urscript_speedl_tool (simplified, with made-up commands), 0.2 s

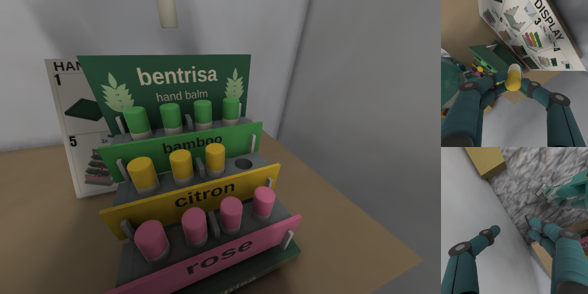R 400 -51 -250, 0 100 0, -99 0 15, 48, tips 0 -33 145, 12 32 146, -12 32 147. L -82 -100 306, 3 100 -1, 48 0 88, 20, tips 0 18 145, 12 -19 146, -12 -18 147. Base. Head 44 33. Camera 291, 0 55 84, 100 0 0

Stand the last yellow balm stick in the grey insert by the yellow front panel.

right: speedl(in_tool([0.000, 0.000, 0.000, 0.00, 0.00, 0.00]), a=5)
right: rq_move(158)
right: set_thumb([0.000, 0.000, 0.000])
right: set_index([0.000, 0.000, 0.000])
right: set_middle([0.000, 0.000, 0.000])
left: speedl(in_tool([-0.274, -0.092, 0.046, 0.05, 0.02, 1.16]), a=5)
left: rq_move(245)
left: set_thumb([0.000, 0.000, 0.000])
left: set_index([0.000, 0.000, 0.000])
left: set_middle([0.000, 0.000, 0.000])
set_base([0.000, 0.000, 0.00])
set_head([0.00, 0.00])
